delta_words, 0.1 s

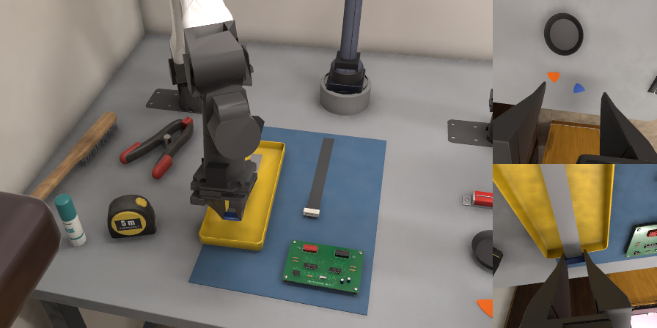R -55 624 580, -5 94 -33, 98 -1 -19, 24. L 351 549 466, -1 100 0, 96 1 -29, 75. Camera 675, -4 67 74, 100 5 0

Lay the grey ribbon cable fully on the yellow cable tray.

R down 19 near 5 tipaway 1 close 10
